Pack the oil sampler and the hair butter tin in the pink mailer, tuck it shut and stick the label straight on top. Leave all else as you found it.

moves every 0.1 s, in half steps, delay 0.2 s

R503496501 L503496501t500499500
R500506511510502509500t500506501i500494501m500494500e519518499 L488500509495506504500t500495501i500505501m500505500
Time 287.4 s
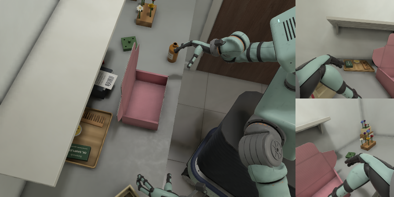C561 R544690402426550455458518589080t513490603i518589604m503590605e610724437 L516703291482561577598516511081t513510603i518411604m503411605e614703238

R496522529525506523500t500511501i500489501m500488500e550550492 L466506519486516509500t500496501
R495530540533512533500t500511501i500487501m500488500e577570483 L442512534476528515500t500497501m500505500
R499530543532514540500t500512500i500489500m500488500 L420514549467538521500t500493501i500503501m500501500
R505526543527514545500t500511500i500489500m500488500 L405514556461540523500t500499500i500501500m500501500
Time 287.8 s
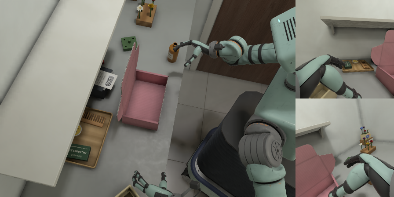C561 R542694408417545466461498592067t513499605i518578606m503579605e620732436 L508705295487568573597523496078t513506604i518416605m503415605e601705236

R512524538522512547500t500511500i500491500m500489500 L403514561458540526500
R515524531516506550500t500512499i500493499m500496499 L406512562459538528500
R516524526512496549500t500501500i500499500m500498500e594518517 L406508564459538528500i500499500e365476539
R515524522511484543500t500503500i500497500m500498500e580500537 L405506567459536528500
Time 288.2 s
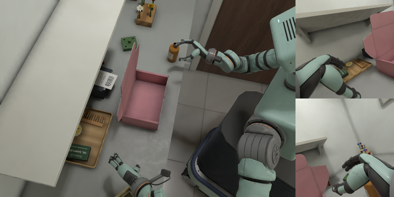C561 R543699417404519480475470592042t513512605i518566605m503567605e642743435 L487710308493585553585533458076t513505604i518417605m503416605e569701238

R512522521513476536500t501516497i500488498m500492499e567492537 L406506569460536530500
R511518519521470528500t500501500i500499500m500499500e554486536 L408506568460534532500
R509512520533468520500t500496500i500503500 L410504567461532533500
R509506518550470514500 L412506568461534533500e407494594
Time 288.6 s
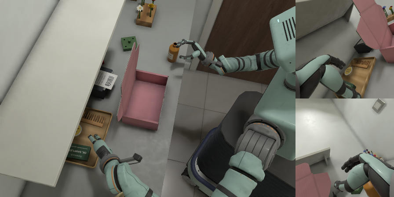C561 R546704422408496462469449580030t513520604i518561605m503563605e657742442 L462713324483596524558530424076t513505604i518416606m503416605e543694251

R508502516567476508500e518474536 L413510570459534532500e416510608
R509504514580484505500e509440578 L421526569455530529500
R510504511592490507500e502398610 L434546565452524526500
R514504510596496512500e498384605 L460554547463518520500
